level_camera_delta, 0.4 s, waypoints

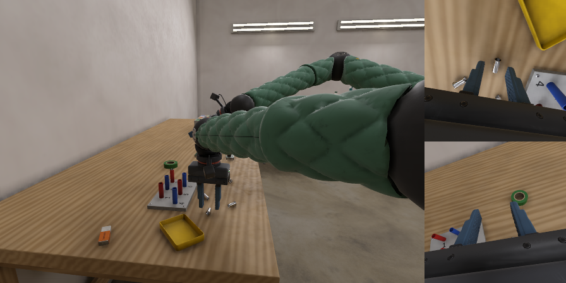R -67 187 881, -83 50 24, 28 0 96, 50. L -8 340 608, 0 100 0, -98 0 21, 36. Camera 371, 0 25 97, 100 0 0

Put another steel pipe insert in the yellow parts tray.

R500500500500500500500 L499516501501499501500
